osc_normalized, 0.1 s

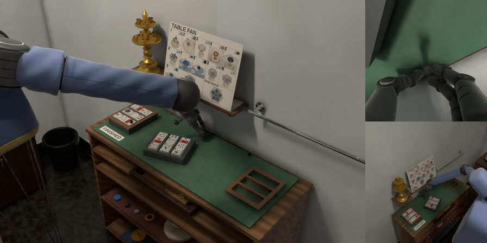R 939 -289 36, 50 -17 -85, 59 78 19, 14, tips 0 -19 175, 15 22 178, -15 13 175. Base. Camera -388 -1335 1238, 62 55 -56, 66 -75 -1

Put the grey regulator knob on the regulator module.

[-0.002, -0.001, 0.002, 0.000, 0.000, 0.000, 1.00, 0.000, 0.000, 0.000, 0.000, 0.000, 0.000, 0.000, 0.000, 0.000, 0.000, 0.000, 0.000]
